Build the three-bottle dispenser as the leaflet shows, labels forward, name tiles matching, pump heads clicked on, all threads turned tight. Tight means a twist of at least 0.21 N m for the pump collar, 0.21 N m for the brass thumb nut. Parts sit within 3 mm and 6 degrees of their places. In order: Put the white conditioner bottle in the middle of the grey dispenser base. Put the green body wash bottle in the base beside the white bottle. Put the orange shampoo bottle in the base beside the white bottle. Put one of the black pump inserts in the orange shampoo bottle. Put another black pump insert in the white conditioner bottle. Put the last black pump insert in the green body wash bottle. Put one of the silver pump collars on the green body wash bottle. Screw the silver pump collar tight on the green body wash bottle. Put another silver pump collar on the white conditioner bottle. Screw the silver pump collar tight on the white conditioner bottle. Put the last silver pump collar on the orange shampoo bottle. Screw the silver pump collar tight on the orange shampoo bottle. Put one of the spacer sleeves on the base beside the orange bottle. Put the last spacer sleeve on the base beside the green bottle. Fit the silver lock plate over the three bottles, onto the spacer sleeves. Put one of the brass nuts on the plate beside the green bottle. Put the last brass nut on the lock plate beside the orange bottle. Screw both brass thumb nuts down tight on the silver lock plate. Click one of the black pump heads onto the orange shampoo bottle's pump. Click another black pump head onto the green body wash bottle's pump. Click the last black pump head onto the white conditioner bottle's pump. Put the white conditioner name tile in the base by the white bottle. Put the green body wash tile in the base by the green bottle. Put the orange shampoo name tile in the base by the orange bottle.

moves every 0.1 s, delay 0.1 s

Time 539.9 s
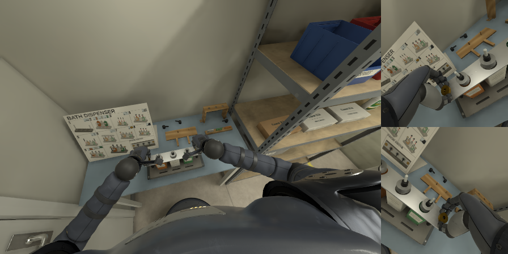C554 R510655323499600499475500597019t515530623i523563625m506566625r490540562l479539556e597615279 L447655308499600500508500400019t517469624i523435625m506435626r490460562l479460556e406622219

R500499501500548499500t502511497m500493498r500500497l500500498e445527486 L500500500500554499500r500500497l500500498
R500500500500537499500t501506499i500498499m500496499r500500499l500500499 L500499501500541498500t500494499i499502500m500504499r500500499l500499499
R500500500500518499500t500500499i500500499m500500499r500500501l500500501 L499499501501519498500t501500500i500499500m501500500r500500502l500500501
Rt500498500i500502500m500501500 Lt500501500i500498500m500498500r500500502
R501500499500500500500t501497500i500503500m500502500 L501500500500500500500t499502500i500497500m500496500
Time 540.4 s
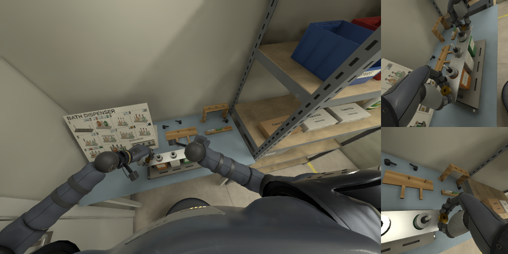C554 R511655323500600500535500594021t514529624i524563624m507566625r491540560l479540554e576627271 L447655308500600501444500417021t517471624i524435625m506434626r491460560l479460554e384604226

R500500499500489500500t501497500i500503500m500503500 L501500500499487500500t499503500i500496500m499496500
R500500500500470500500 L501500501500466500500i500497500m500497500
R501500500500458500500i500502500r500500501e549476515 L501500500500452500500m500498500
R502499499500454500500t500499500i500503500r500500502l500500502 L501499500500447500500t499502500i500499500r500500502l500500502
R503499499500454501500t500498501i500503501r500500503l500499502 L501499500500446501500t499502500i500499500r500500503l500500503
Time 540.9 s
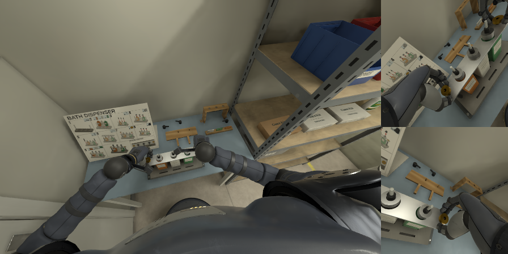C554 R510655323501600500488500599028t515526624i524567625m507570625r491540561l479540555e588622275 L447656308501600500493500400029t516474624i524431625m506430626r491460561l479460555e394614221

R501500500500454501500r499501503l500499502 L500500500500446501500t499502500r499499503
R500500501500453501500t500503501i500497501m500496501r499500503l500500503 L499500500500446501500t499495500i500504500m501506499r499500503l500501503e569528511
R500500501499453501500t500505500i500495500m500496500 L499500500499446501500t500495500
R500499501499464501500t500506500i500495500m500495500l500500502 L501500500499458501500m500505500
R501499501500483501500t501504499i500498499m500499499 L501500500500479501500t500499500i500499500m499500500
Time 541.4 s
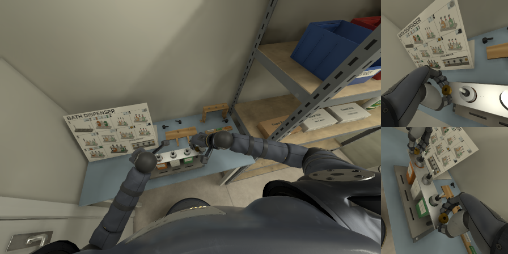C554 R511655323501600500417501556024t515527625i524566626m507567626r490540566l479539559e607602287 L447655308501600500580499440023t515472624i524433625m507434625r490460565l478461559e430631222

R500499500500506501500t501509498i500497499m500497499r500500498l500500498 L500500499500506501500t501495499i499502500m499503499r500500499l501499499
R498499499500529500500t501513496i499495498m499495498r500500497l501500497 L499500499500533500500t501489497i499505499m500505498r500500497l501499497e459492488
R497499499500542500500t501513496i499493498m499494498 L499500499500549500500t501487496i499506498m500506497
R497499499500547500500t502513496i499492498m500494498r500500497l501501497e471537477 L499500499500554500500t500487496i500507498m500507497r500500497
R498499500500548500500t504513497m500494498r500500497 L499499500500554500500m500507498r500500497l501500498
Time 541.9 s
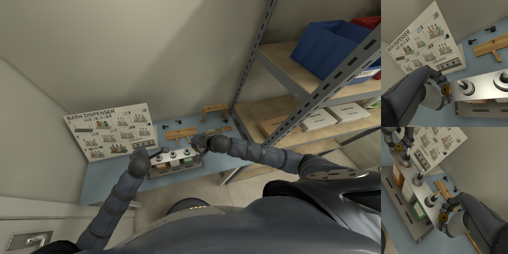C554 R511655323500600500443501582020t513530624i524565625m506565625r490540563l479539557e604607283 L447655308500600500547500412020t516469624i523434625m506434625r490460563l479460557e421629221

R498499501501548500500t504512497l501501498 L500499501500554499500l501499498e431461502
R498499500501548499500r500501497l500500498 L500499500501554499500t499488497r500500497l500499498
R498499500500548499500t504513496l500500498 L500499500500554498500i499505499r500499497l500500498
R498499500500537500500e456518492 L500499501500542498500
R499499500500518500500t505513497r500501498l500501498 L500499501501520498500t501487496i499504499r500499497l500499498
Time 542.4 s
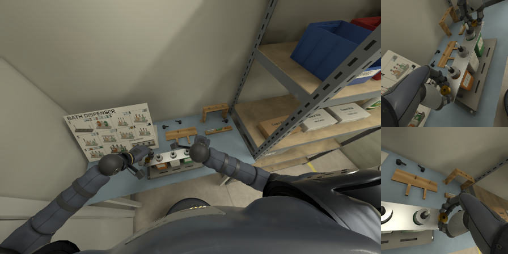C554 R511656323500600500527500596019t513530624i524564625m506565625r490541559l479540553e580625272 L447656308499600499451499413020t515470624i524436625m506435625r490460559l479460554e387608224

hold
Lt500489497i499503499m500505498r500499498l500499498
Rt504512497i498493498r500501498l500501499 Lt500487496i499504499m500506498r500499499l500499499
Rt504511497i498493498m500495498 L500499501500500500500t501487496r500498499e504505498
Rt504510497i498494498m500496498r500501499 L501499501e512514493
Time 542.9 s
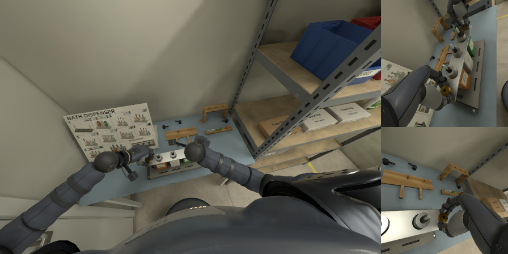C554 R511655323500600500536500593020t514530624i524565625m506565625r490542557l478542551e575627271 L447655308500600500443500418020t515470624i523436625m506435625r490458556l478458551e383604226

Rt504509497r500501499 Le519520489
Le522521488
Rt504512497i499492498m500495498 Le525521488
Le526521489
Rt504513497 Le519514493
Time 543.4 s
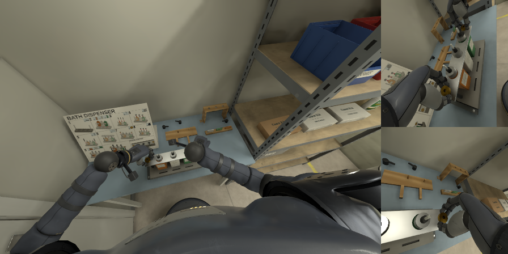C554 R511656323500600500536500593020t514530624i523565625m506565625r490543556l478542551e575627272 L447656308500600500443500418020t515470624i523436625m506435625r490457556l478458551e393613220

hold
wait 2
R498499500t502507498i499495499m500497499 L500499501t500493498i500502499m500503499
R498499500500499500500t500501500i500499500m500499500 L499500501500499500500t500499500i500501500m500501500
Rt500498500i500501500m500501500 Lt500501500i500499500m500499500
R498499500500496500500t501497500i500503500m500503500 L500500501500496500500t500502500i500497500m500497500
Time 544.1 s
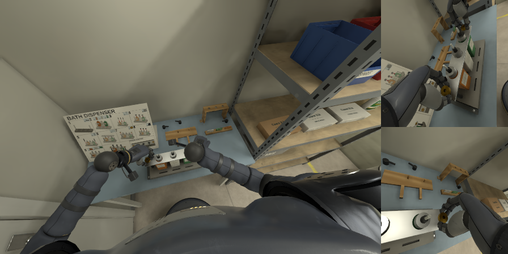C554 R510656323500600500535500594021t514529624i523565625m506565625r490543556l478542551e575627272 L447656308500600500443500418021t515471624i524436625m506435625r490457556l478458551e397617218

R498500500500480500500t501496500i500504500m500504500 L500500501500479500500t500503500i500496500m500496500
R499500500500462500500 L500500500500460500500m500496500
R502500499500455500500t500498500e551474516 L501499499500451500500t500502500
R504499499500454501500t500498500r500498504l501498502 L502499499500450500500t500496500i500503500m500505500r500503510l501503508
R503500500500453501500r500499503l500499503 L501500499499450501500m500505500e567520498
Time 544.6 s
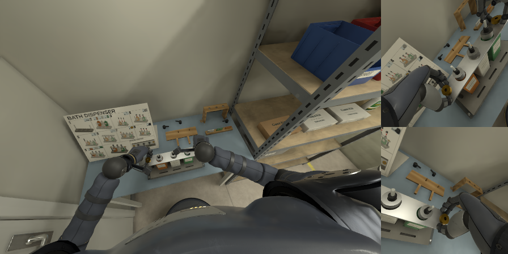C554 R510655323501600500489500599029t515525624i523570626m506570625r490543556l478542551e590620276 L447656309501600500490500400029t515475624i524432625m506430625r490457556l478458551e415625212

R500500501500453500500t500504500i500495500m501496500r500498510l501498508 L500500500499453501500i500504500m500505500l501502507e542512512
R499500500499454500500i500494500 L499500500500470501500i499500500m500501499e516505513
R499499500499457501500m500495500l501499505 L498501500500492501500t500494498i499502499m500504498r500499499l500500499
R500498501500473501500m500499500 L499501499500519500500t501489497i499504499m500505498r500500497l500500497
R501499501500494501500t500507498i500498499m500498499r500500499l500500499 L500500499500541500500t501487496i500505498m500505498l501500497
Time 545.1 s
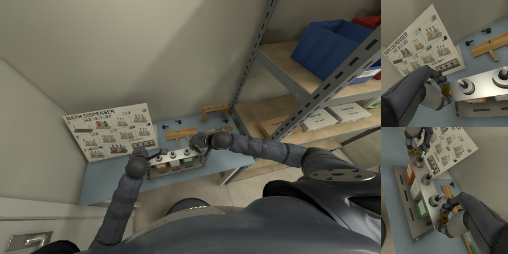C554 R510655322501600500417501556023t515527625i523565626m507566625r490540566l479539559e607601288 L447655308500600500551500414022t516471624i523434625m506434625r490460566l479461559e432631213

R500500500500518500500t500513496i499496498m500496498r500500497l500500497 L499499500500550500500i500506499m500506498r500500497l501499497e428475502
R499500500500537500500t500514496i499495498m500495498 L499500501500551500500t499489497m500507498r500500497
R498500501500546500500t500510498i499496499r500500497l501500497 L499499501500552499500l500500498
R499500502500548500500t502511497m499494497r500500497 L499499500500548499500t499491498i499503499m500504499l500500499
R500500502501548500500i500497499l501501498e459537479 L499499501501529499500t500497499i500501499m500501499r500500501
